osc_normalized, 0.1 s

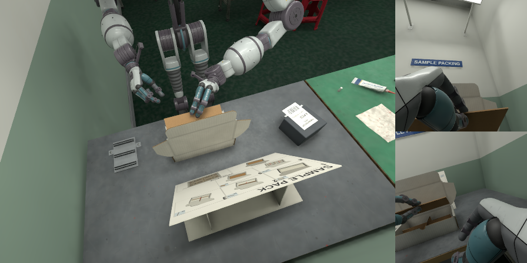R 297 -204 875, 48 60 -63, 85 -49 18, 15, tips 22 34 154, 23 82 155, 9 55 92. L 487 -75 945, 70 -64 -30, -45 -6 -89, 0, tips 21 -47 153, 29 -65 155, 5 -66 154. Base. Camera 888 -137 1489, -50 8 -86, 28 96 -8

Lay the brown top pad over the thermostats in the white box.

[0.000, 0.000, 0.000, 0.000, 0.000, 0.000, 0.76, 0.000, 0.000, 0.000, 0.000, 0.000, 0.000, 0.000, 0.000, 0.000, -0.003, 0.000, 0.000, 0.000, 0.000, 0.000, 1.00, 0.000, 0.000, 0.000, 0.000, 0.000, 0.000, 0.000, 0.000, 0.000, 0.000, 0.000, 0.000]
